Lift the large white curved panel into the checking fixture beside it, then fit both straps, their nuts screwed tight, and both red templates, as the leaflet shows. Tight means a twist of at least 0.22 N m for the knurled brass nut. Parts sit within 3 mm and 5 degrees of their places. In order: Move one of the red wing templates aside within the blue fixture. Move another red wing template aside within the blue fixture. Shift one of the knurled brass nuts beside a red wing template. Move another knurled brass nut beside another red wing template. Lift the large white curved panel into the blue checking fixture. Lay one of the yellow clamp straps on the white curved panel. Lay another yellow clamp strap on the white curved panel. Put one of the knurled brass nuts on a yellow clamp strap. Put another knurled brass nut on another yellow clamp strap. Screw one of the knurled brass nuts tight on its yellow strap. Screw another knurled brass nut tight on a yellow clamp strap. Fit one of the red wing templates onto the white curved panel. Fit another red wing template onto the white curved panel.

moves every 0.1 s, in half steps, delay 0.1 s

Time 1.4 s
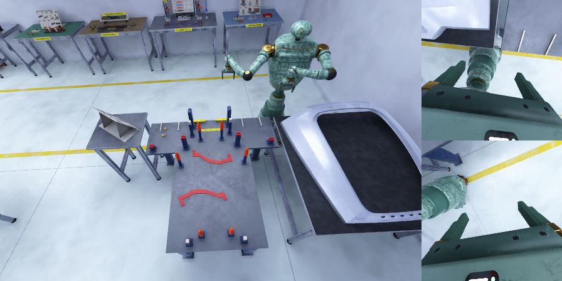C553 R536784671500600499400500508110e575736612 L670778602500600501400500508110e739719580

hold
L504498498
L512496484
L528494463
R502498501 L548490440499500497500
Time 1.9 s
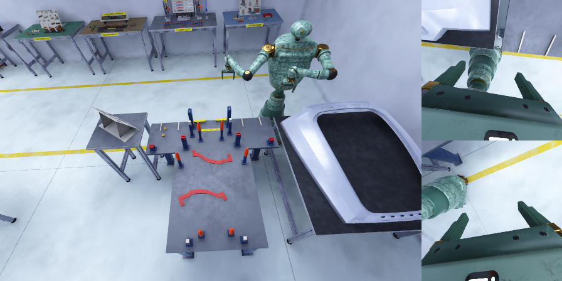C553 R536785671500600499400500508110e575736612 L671777600500600501400500508110e741719580

L572486419
L593480406501498498500
L615476400501498498500e614492519
L634472404e617490530
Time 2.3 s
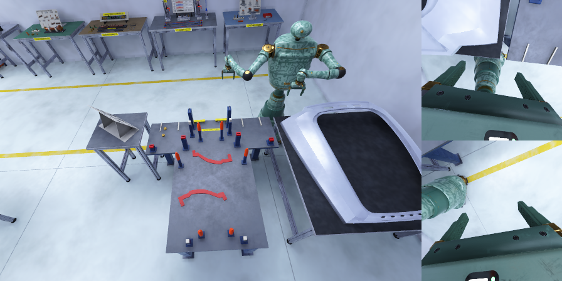C553 R536784671500600499400500508110e575736612 L687774582501600501400501507110e757717581

L648468412e621484542
L655464423e614484551
L655464439
L647466457500500500500
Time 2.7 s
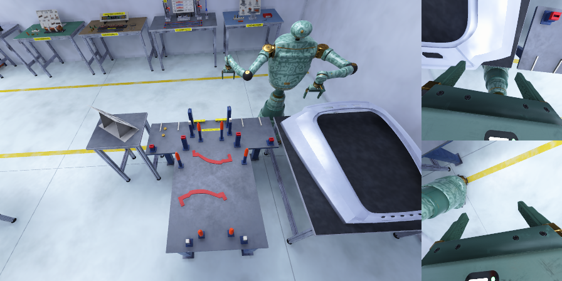C553 R536784671500600499400500508110e575736612 L718767564501600501400501507110e782715589

L632470472
L608474484
L581480491498500499500
L550488497
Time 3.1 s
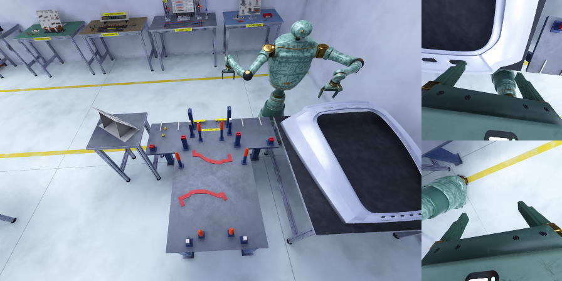C553 R536784671500600499400500508110e575736612 L743761558500600500400500507110e799712602

L521496500
L504498500
hold
hold
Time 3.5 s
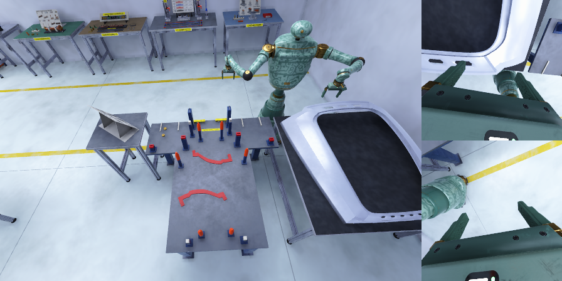C553 R536784671500600499400500508110e575736612 L748760558500600500400500508110e803711605

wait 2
R500498496501498498500
R499496490
R500496484504496498500
R501494478505492496500
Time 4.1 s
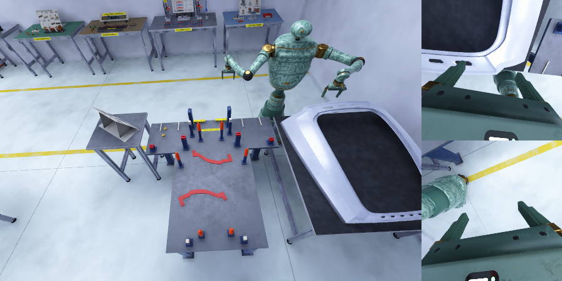C553 R536784670501600500400501507110e576736611 L748760558500600500400500507110e802711605

R501492470506490494500e520506486
R500490463507490492500e525510484
R502488460509490492500e532510481
R504484454511486493500e536506477
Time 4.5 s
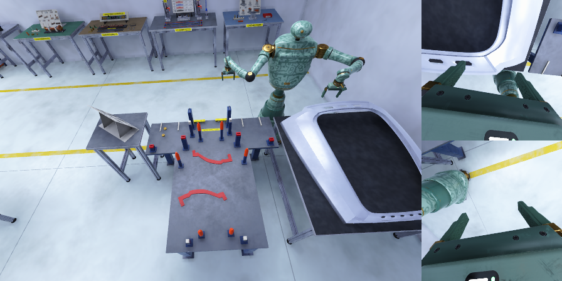C553 R536782663506600505400506500110e580737608 L748760558500600500400500507110e802712605

R506482450515484495500e542508476
R509480445517484494500e549510475
R510476443524480495500e554514478
R509472448529478498500e561522482
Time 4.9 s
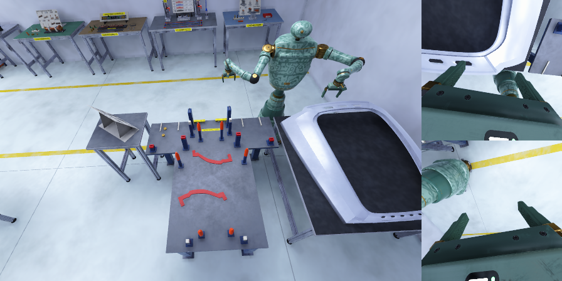C553 R538778652509598518401511490110e589739603 L748760558500600500400500507110e802712605

R506468457536474502500e561534491
R500466479544470507500e558550503
R491468504549470512500e546564520
R483468525547470515500e534570533
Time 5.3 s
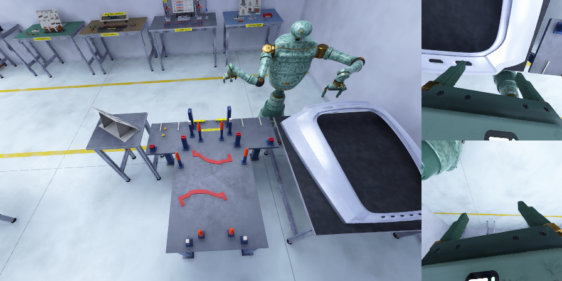C553 R538772645500589546404513474110e602746601 L748761558500600500400500507110e802712605

R476468537547470515500e522572545
R473468542547470515500e516572553
R472464541549470514500e513572563
R471460534550468513500e510570570
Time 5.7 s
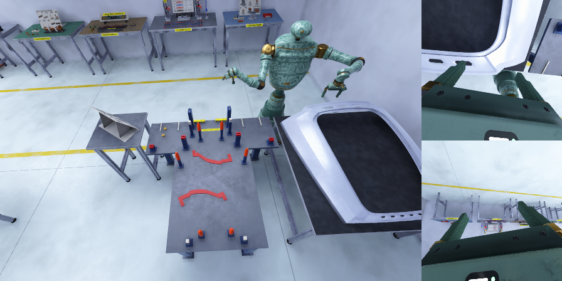C553 R533765653479568570410515458110e608761610 L748760558500600500400500507110e802712605

R473456526551466511500e511568578
R474456517554464510500e513566586
R478458506557462510500e515562594
R482460492560460509500e516556601
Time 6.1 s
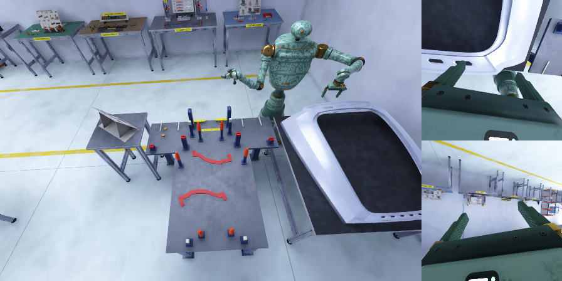C553 R528756657455535582421528445110e610775625 L748760558500600500400500507110e802712605

R485460473561456507500e514550607
R490458441564450509500e510540612
R501450397563444515500e497526602
R518442356551442520500e480512571
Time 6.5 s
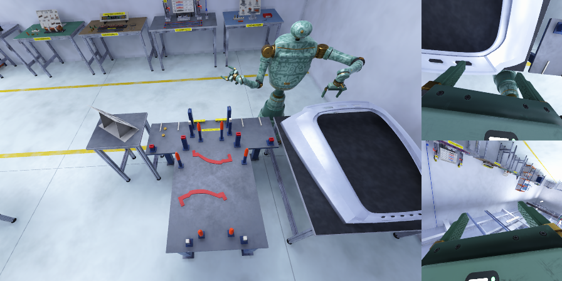C553 R525747649428497569439550438110e613785647 L748760558500600500400500507110e802712605

R538432328536442525500e464500535
R559422321523446529500e452490503
R580416329516450532500e444484484
R599414340514450536500e441478478
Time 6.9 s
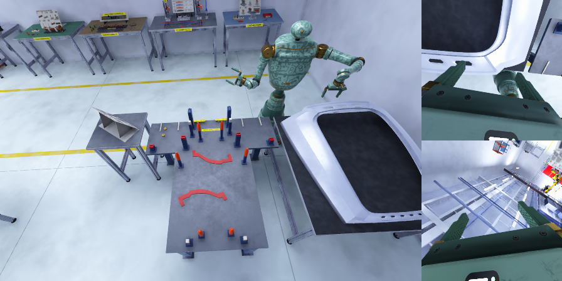C553 R534733613410469532456556430110e607786655 L748760558500600500400500507110e802712605

R617418353514452540500e440476477
R635420365513450546500e436470475
R655420383510446554500e432466475
R674418402506442561500e425458473
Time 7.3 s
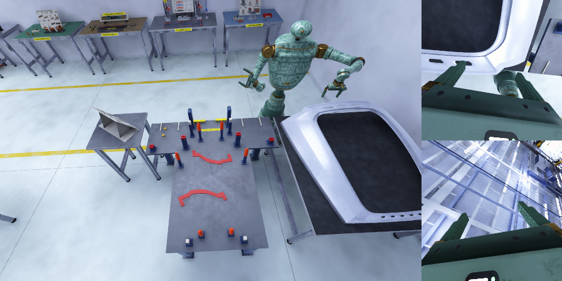C553 R560717583419442496466552422110e596781650 L748760558500600500400500507110e802712605

R693422424502436568500e421448473
R710434448504428574500e417438476
R718460473506424577500e414430481
R716496497512422580500e414422485
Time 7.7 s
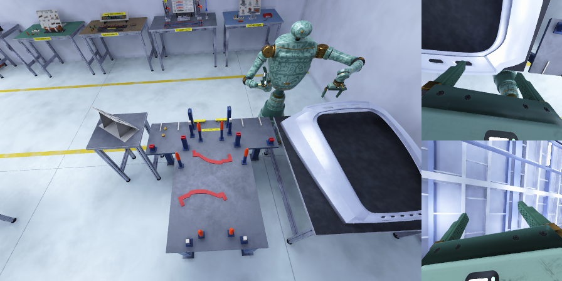C553 R601702568464413465484542411110e582772644 L748760558500600500400500507110e802712605

R700536518519426580500e416414493
R676576532529430579500e421410501
R647612538540436578500e427406507
R615642533549446579500e437408510
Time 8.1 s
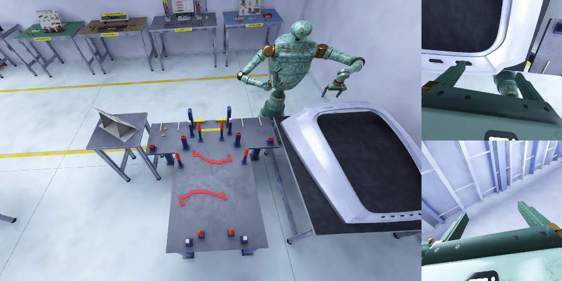C553 R641712571535420451505554416110e566756643 L748760558500600500400500507110e802712605

R581650516555458577500e451418504
R550638494551472571500e468436495
R525618473548484562500e482452487
R509600461543492557500
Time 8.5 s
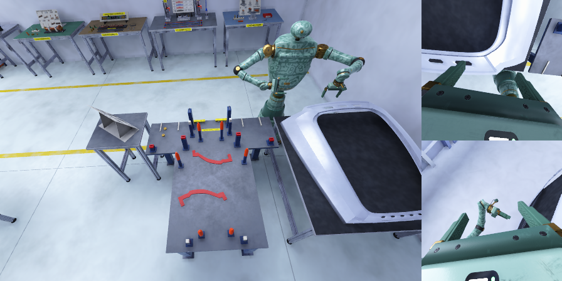C553 R658742573578470445490581442110e557742644 L748760558500600500400500507110e802712605

R498584460539494552500
R490574462537496549500
R482564467537498544500e502480476
R474558473537500544500e503482479
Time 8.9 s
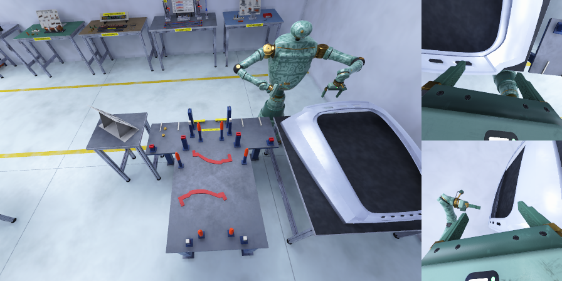C553 R658760565583515447462585465110e556735639 L748760558500600500400500507110e802712605

R469550482536500541500e504480477
R461542484534502540500e504476477
R457536494533500539500e504476477
R454528499531500539500e503476479
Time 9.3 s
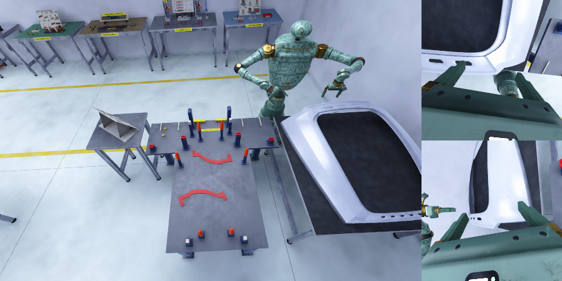C553 R651770561573551456438577486110e557731634 L748760558500600500400500507110e802712605

R452522503529500538500e506478478
R449514505527500534500
R449506508525500533500
R448500510523500532500
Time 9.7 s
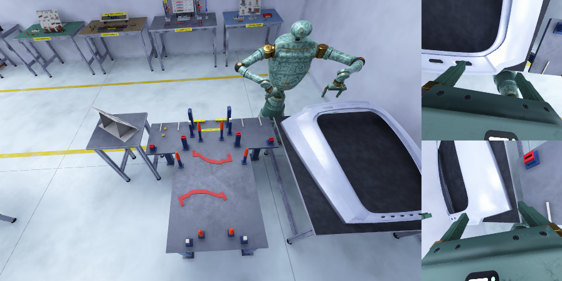C553 R641775562557576469420560500110e557726630 L748760558500600500400500507110e802712605

R448494510522500531500e504476484
R449490512520500530500e506482485
R451486513518498529500e506482485
R452482512516498528500e505480487
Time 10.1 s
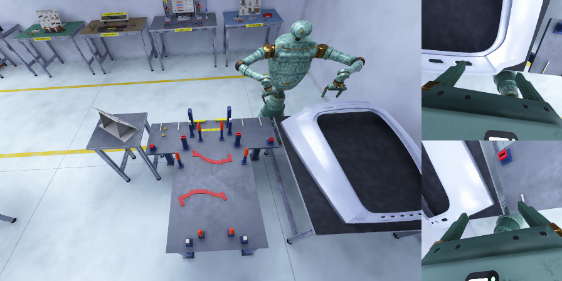C553 R630773564539590481409541508110e558721627 L748760558500600500400500507110e802712605

R455480511515498527500e504480489
R457478510512498523500e507480488
R460478509510498522500e506484490
R462476506509498521500
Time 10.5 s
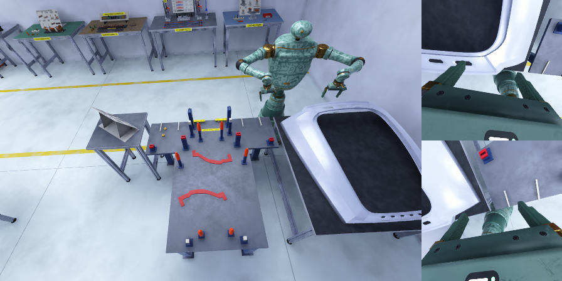C553 R620769566521597492403521510110e559716625 L748760558500600500400500507110e802711605

R466478506508498518500
R469478505507498516500
R472478505505498515500e503490495
R475480504505498515500e504494493
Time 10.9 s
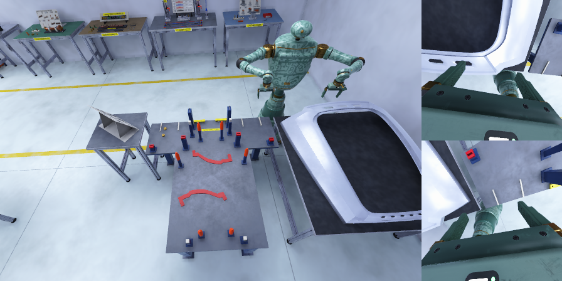C553 R614765567510599497401510509110e559713624 L748760558500600500400500507110e802711605

R479484504505498512500
R483486502504498509500
R486488501503498506500
R490490501501500505500
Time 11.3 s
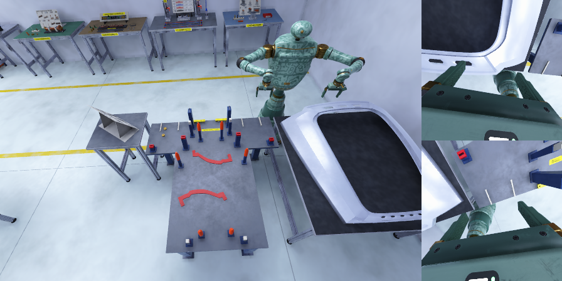C553 R610761568502600500400502508110e560711623 L748760558500600500400500507110e802712605

R492494502500500504500
hold
hold
R500498500
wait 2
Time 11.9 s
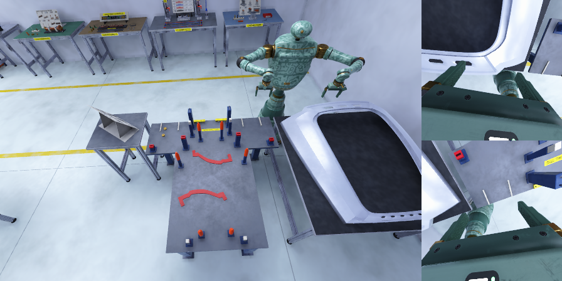C553 R608760568500600500400500507110e560710623 L748760558500600500400500507110e802712605

L500498500
hold
R500498500e501510498 Le501504498
Re499514497 L499498502e503508499
R501498503e499516497 Le502514497
Re499514497 Le502516497
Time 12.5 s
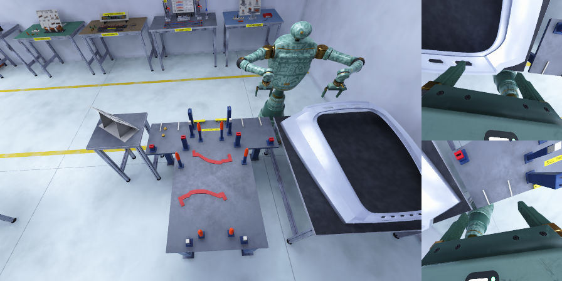C553 R608760568500600500400500507110e560712622 L748760558500600500400500507110e803712605

Re500516496 Le502516497
Re500518496 Le502518497
R500498500e499520495 Le500520496
Re501520494 Le500522493
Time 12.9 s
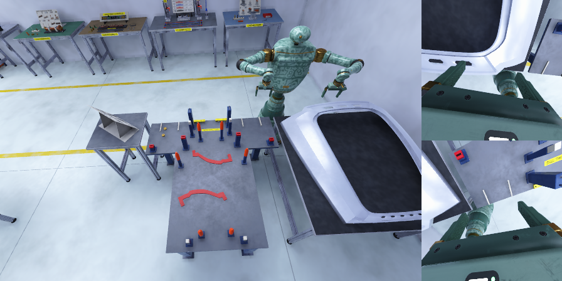C553 R608760568500600500400500507110e560715622 L748760558500600500400500507110e803716604

Re501520494 Le500522493
Re499518495 Le500518496
Re500518496 Le500516496
Re500518493 Le500518496
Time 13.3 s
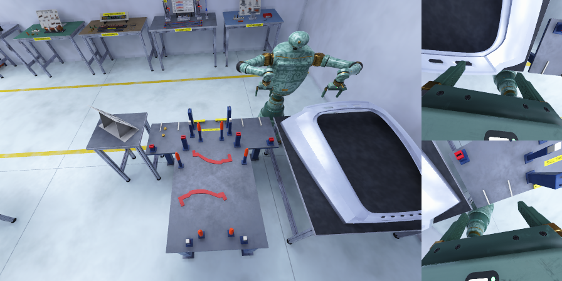C553 R608760568500600500400500507110e559719621 L748760557500600500400500507110e803720603

R500500500e502514497 Le500516496
Re501512498 L500502500e502512497
R500502500e501508498 Le501508498
Re501504498
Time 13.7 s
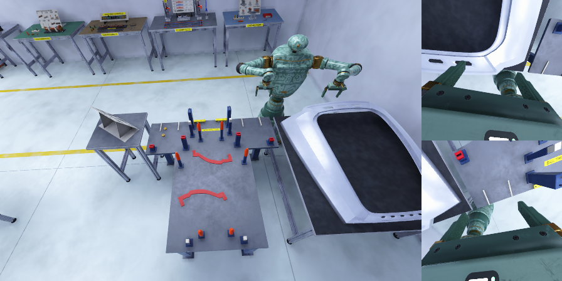C553 R608760568500600500400500507110e560723620 L748760558500600500400500507110e802723602

hold
hold
hold
hold
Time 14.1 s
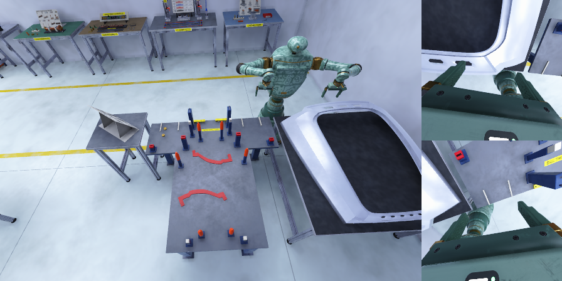C553 R608760568500600500400500507110e560723619 L748760558501600500400501507110e802724602

hold
hold
B499498500
B498495501
B497493502
